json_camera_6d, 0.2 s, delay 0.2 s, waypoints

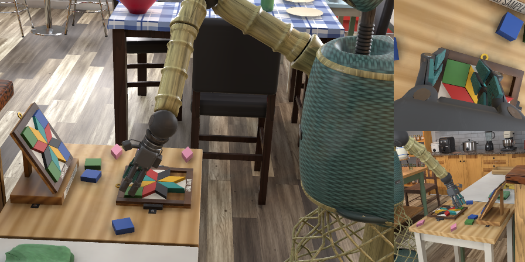R -209 163 1918, -47 79 38, 3 -42 91, 66. Camera 1021, 3 -91 -42
{"arm": {"position": [-0.209, 0.163, 1.918], "rotation": [-0.881, -0.442, -0.170, 0.035, -0.419, 0.908], "gripper": 0.066}}

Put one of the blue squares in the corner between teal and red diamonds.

{"arm": {"position": [-0.214, 0.143, 1.914], "rotation": [-0.885, -0.436, -0.165, 0.038, -0.421, 0.906], "gripper": 0.066}}
